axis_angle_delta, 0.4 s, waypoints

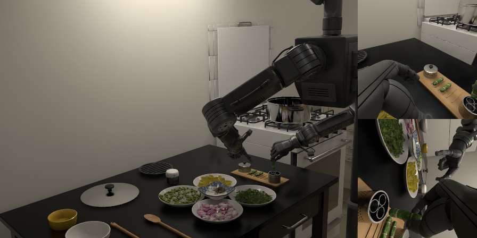R 354 -185 115, 63 -15 -76, 40 90 15, 4, tips 13 27 104, 13 49 106, 5 37 55, -8 36 49, -18 34 44. L 417 -29 159, -28 -59 -75, -90 43 0, 72, tips 12 3 105, 20 -81 105, 5 -82 105, -8 -34 55, -18 -33 50. Base. Camera -425 1407 728, 63 -74 -23, -77 -64 -4

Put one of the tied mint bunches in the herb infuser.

right position: -0.6 0.3 -0.4; rotation: -0.68 -0.45 0.58 17.4; gripper: 0.0; thumb: 0.1 0.6 -0.1; index: 0.1 -0.6 -0.2; middle: 0.0 0.0 0.2; ring: 0.0 -0.1 0.1; little: 0.0 0.0 0.1
left position: 0.0 0.0 0.0; gripper: 7.2; thumb: 0.0 0.0 0.0; index: 0.0 0.1 0.0; middle: 0.0 -0.1 0.0; ring: 0.0 0.0 0.0; little: 0.0 0.0 0.0
base: 0.0 0.0 0.0
